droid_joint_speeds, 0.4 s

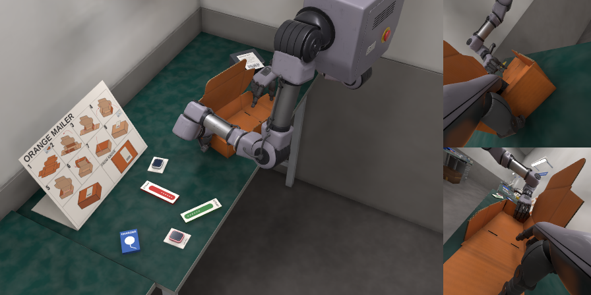R joints -6 -3 99 50 -87 -79, 349 -87 810, -2 28 -96, 18 94 28, 72, tips 15 -13 123, 26 105 125, 5 43 74, -11 40 66, -27 37 60. L joints -6 15 98 62 -86 -100, 355 211 801, 18 -19 -96, 14 98 -17, 19, tips 15 -33 122, 22 -68 125, 5 -67 124, -12 -65 121, -32 -67 109. Torso joints 551. Base. Camera -524 1213 2112, 45 -54 -71, -77 -64 0

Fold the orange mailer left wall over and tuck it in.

[0.00, 0.00, 0.00, 0.00, 0.00, 0.00, 0.40, 0.000, 0.000, 0.000, 0.000, 0.000, 0.000, 0.000, 0.000, 0.000, 0.000, 0.000, 0.000, 0.000, 0.000, 0.000, -0.02, -0.07, 0.07, -0.21, -0.01, 0.06, 0.96, -0.002, 0.018, 0.008, 0.002, -0.007, 0.001, 0.000, -0.004, 0.002, 0.000, 0.000, 0.000, 0.000, 0.000, 0.000, 0.000, 0.000, 0.000, 0.000]
